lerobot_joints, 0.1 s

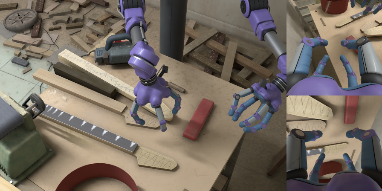R joints 68 -2 34 49 -118 33, 821 -192 146, 10 17 -98, 98 15 13, 108, tips 0 -64 179, 63 0 178, 0 64 179, -64 0 179. L joints 57 5 33 85 -86 82, 864 115 126, 36 -77 -52, -48 -63 60, 66, tips 0 43 179, 42 0 179, 0 -43 179, -43 0 179. Camera 1640 -306 1185, -67 5 -74, 10 99 -2
{"right_j1.pos": 67.9, "right_j2.pos": -1.6, "right_j3.pos": 34.0, "right_j4.pos": 49.0, "right_j5.pos": -117.8, "right_j6.pos": 33.1, "right_grip.pos": 55, "right_thumb_x.pos": 0.0, "right_thumb_y.pos": -64.1, "right_thumb_z.pos": 178.6, "right_index_x.pos": 63.1, "right_index_y.pos": 0.3, "right_index_z.pos": 178.4, "right_middle_x.pos": 0.0, "right_middle_y.pos": 63.7, "right_middle_z.pos": 179.0, "right_ring_x.pos": -63.7, "right_ring_y.pos": -0.4, "right_ring_z.pos": 178.7, "left_j1.pos": 57.3, "left_j2.pos": 5.1, "left_j3.pos": 33.2, "left_j4.pos": 84.7, "left_j5.pos": -86.3, "left_j6.pos": 81.8, "left_grip.pos": 34, "left_thumb_x.pos": 0.0, "left_thumb_y.pos": 42.6, "left_thumb_z.pos": 178.9, "left_index_x.pos": 42.3, "left_index_y.pos": 0.4, "left_index_z.pos": 178.9, "left_middle_x.pos": -0.2, "left_middle_y.pos": -43.0, "left_middle_z.pos": 178.9, "left_ring_x.pos": -43.0, "left_ring_y.pos": 0.3, "left_ring_z.pos": 178.8}

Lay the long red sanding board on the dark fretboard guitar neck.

{"right_j1.pos": 69.8, "right_j2.pos": -7.2, "right_j3.pos": 30.3, "right_j4.pos": 44.2, "right_j5.pos": -120.9, "right_j6.pos": 38.8, "right_grip.pos": 55, "right_thumb_x.pos": 0.0, "right_thumb_y.pos": -64.6, "right_thumb_z.pos": 179.3, "right_index_x.pos": 62.9, "right_index_y.pos": 0.4, "right_index_z.pos": 178.5, "right_middle_x.pos": 0.0, "right_middle_y.pos": 63.8, "right_middle_z.pos": 179.0, "right_ring_x.pos": -63.4, "right_ring_y.pos": -0.4, "right_ring_z.pos": 178.7, "left_j1.pos": 57.2, "left_j2.pos": 5.1, "left_j3.pos": 33.4, "left_j4.pos": 84.7, "left_j5.pos": -86.3, "left_j6.pos": 81.9, "left_grip.pos": 34, "left_thumb_x.pos": 0.0, "left_thumb_y.pos": 42.7, "left_thumb_z.pos": 178.8, "left_index_x.pos": 42.7, "left_index_y.pos": 0.3, "left_index_z.pos": 179.1, "left_middle_x.pos": -0.4, "left_middle_y.pos": -42.7, "left_middle_z.pos": 178.9, "left_ring_x.pos": -42.9, "left_ring_y.pos": 0.3, "left_ring_z.pos": 178.8}
